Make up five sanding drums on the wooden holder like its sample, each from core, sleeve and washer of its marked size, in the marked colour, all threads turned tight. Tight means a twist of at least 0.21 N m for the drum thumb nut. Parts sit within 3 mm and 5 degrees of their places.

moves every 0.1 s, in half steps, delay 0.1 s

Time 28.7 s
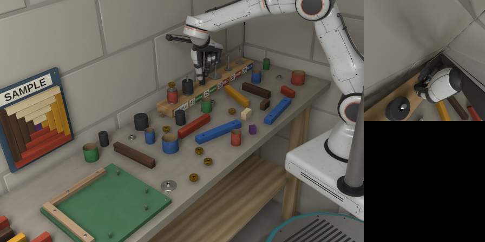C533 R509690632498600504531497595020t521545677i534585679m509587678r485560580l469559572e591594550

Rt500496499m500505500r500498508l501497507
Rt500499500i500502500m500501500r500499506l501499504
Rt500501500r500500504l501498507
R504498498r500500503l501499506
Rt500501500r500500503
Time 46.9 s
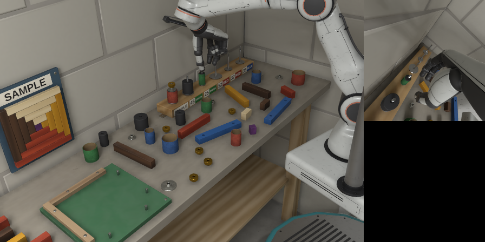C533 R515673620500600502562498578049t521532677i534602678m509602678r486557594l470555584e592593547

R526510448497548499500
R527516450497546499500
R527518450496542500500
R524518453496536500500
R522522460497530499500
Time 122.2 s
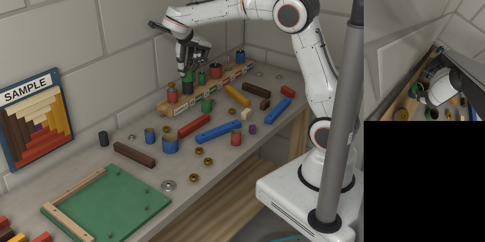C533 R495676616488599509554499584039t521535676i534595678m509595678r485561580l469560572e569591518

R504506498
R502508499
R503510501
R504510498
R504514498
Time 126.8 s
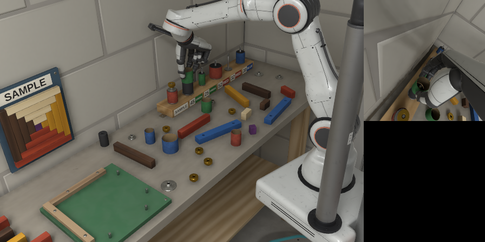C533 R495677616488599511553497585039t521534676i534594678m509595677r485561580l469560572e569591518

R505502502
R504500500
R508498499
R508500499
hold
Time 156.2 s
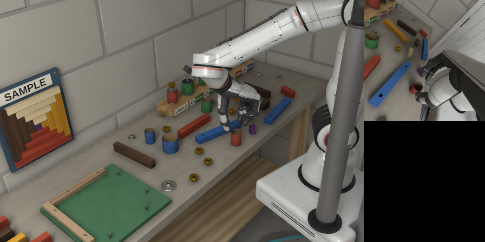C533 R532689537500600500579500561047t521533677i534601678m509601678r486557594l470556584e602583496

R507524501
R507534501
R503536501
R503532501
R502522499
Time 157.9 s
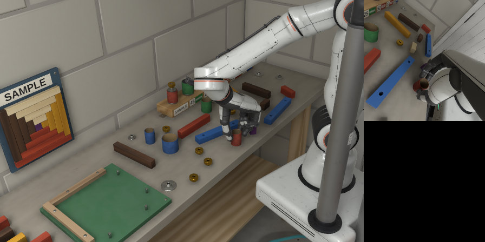C533 R533699537500600500579500561033t521540677i534594678m509595678r486557594l470556584e598583496

Rt500500499i500499500m501500500
Rt501507498i499497499m500497499r500500499l501500499
Rt501515496i499493498m500494498r500500496l501500496
Rt502521494i499491497m499491496
Ri499491497r500500496l501501496
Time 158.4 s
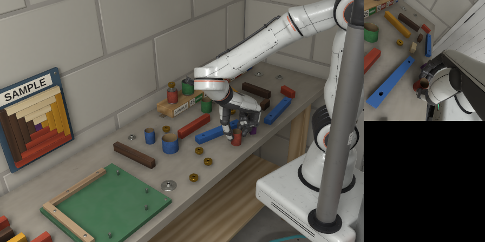C533 R533699537500600500579500561027t521543676i534591678m509592678r486557591l470556582e598583496

Ri498490497m499490496r500500496l501501496
Rr500501496
Rr500501496l500501497
Rm500491497r500501496l500501497
R503496501
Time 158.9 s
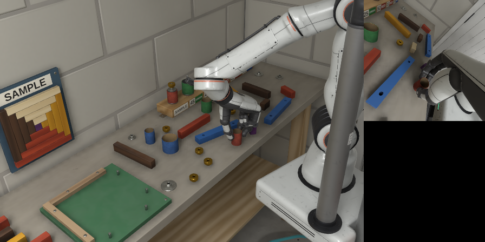C533 R533699537500600500579500561026t522544676i533591678m508591677r486558586l470557577e598583496

R503488501t501518495r500501496l500501497
R501478502
R502470504
R502466514500498500500r499502498l500501499
R503462527
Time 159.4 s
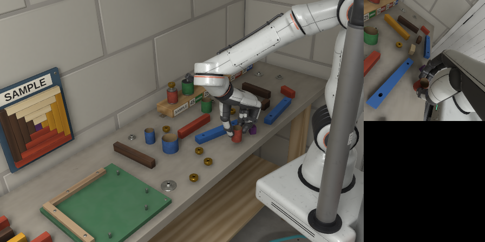C533 R533695538500600500579500561026t521544676i533591678m508591677r486559581l469559573e600583496

R505460548499496498500
R507462569499492498500
R507464590502490499500
R508466607503488501500
R511470619503484501500
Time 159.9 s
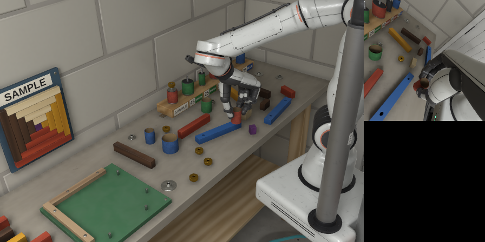C533 R535685553500600499576501565026t521544676i533591678m508591677r486560580l469560572e603583495

R512472621503482501500
R510474617504482500500
R509476620506482500500
R510476617504482500500
R509476620504480500500
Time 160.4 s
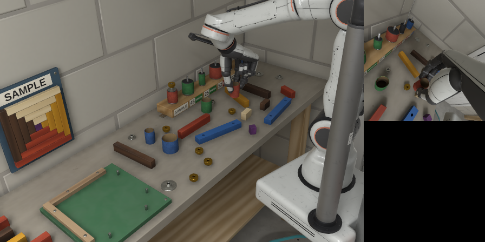C533 R537677585500600498564502577026t521544676i533591678m508591677r486560580l469560572e598583497

R509476620504480500500
R510476617504482500500
R510474617507482501500
R510476617507482501500
R511476619504482500500
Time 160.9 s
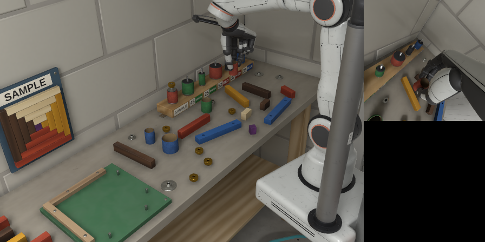C533 R539671618500600498549502587026t521544676i533591678m508591677r486560580l469560572e590584508

R510476622504482500500
R508478616505486502500
R508482612505488502500
R509490598505490502500
R508496581505492502500
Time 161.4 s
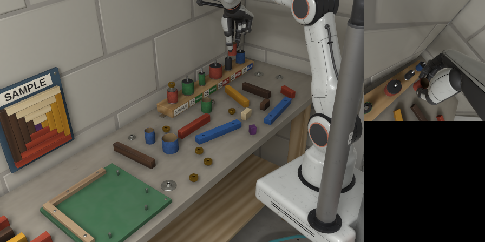C533 R542665651501600498535502594026t521544676i533591678m508591677r486560580l469560572e582590528

R505502563
R503512542503496501500
R500514522
R500506506
hold
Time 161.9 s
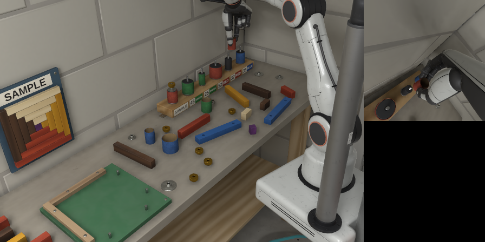C533 R543667666500600498530502595026t521544676i533591678m508591677r486560580l469560572e580596539

R499498498504500500500
Rt500518495r500501499
hold
R498500496
R491502495
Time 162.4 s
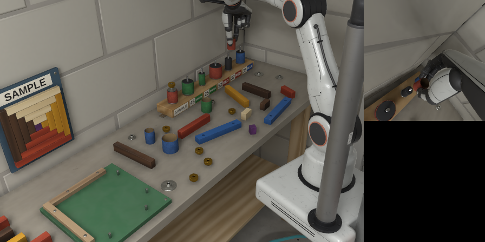C533 R543667666500600500530499595026t520544676i533591678m508591677r486561579l469560572e580596538

R486504493
R484508492502500499500
R487514495
R494520496502500499500
R499526498
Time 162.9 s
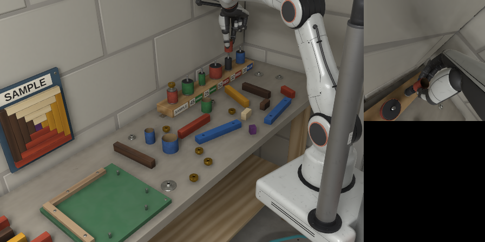C533 R540669665501600501530499595026t520544676i533591678m508592677r486561579l469559572e579596538

R502526499
R502520499
R503514497
R501506497
hold
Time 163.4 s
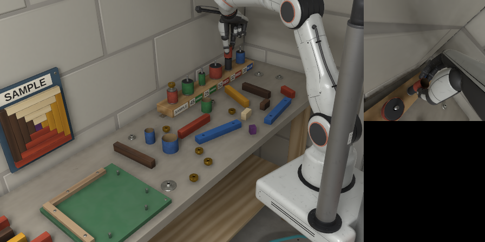C533 R539676665501600501530498595026t520544676i533591678m508592677r486561579l469559572e578596538

hold
R502498499
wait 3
R501496497
hold
R501498497t502518495
hold
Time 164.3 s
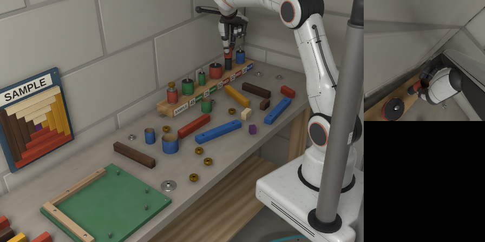C533 R539676665501600502530498595026t520544676i533591678m508591677r486561579l469559572e578596538

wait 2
R502502499
R503506501
R503510501
R502510499
R501510497
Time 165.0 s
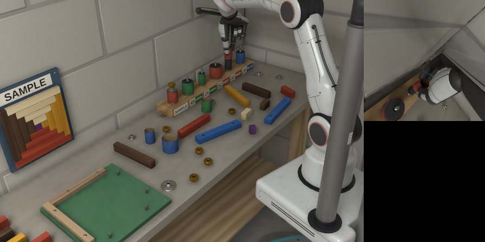C533 R540677665501600502530498595026t520544676i533591678m508591677r486561579l469559572e578597539

R501514497
R501518497
R502498499500500500500
R501496497
hold
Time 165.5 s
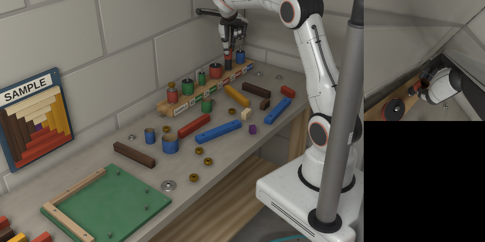C533 R540677666501600502530498595026t520544676i533591678m508591677r486561579l469559572e578597539

hold
hold
hold
hold
R502498495
R502496495
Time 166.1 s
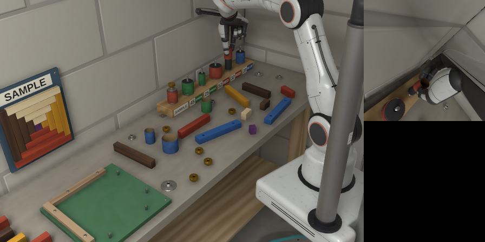C533 R539677666501600502530498595026t520544676i533591678m508591677r486561579l469559572e578597539

R500498496503500501500t503518495m500490496
R501502497
R501506497503500501500
R502510499502500499500
R502512499502500499500
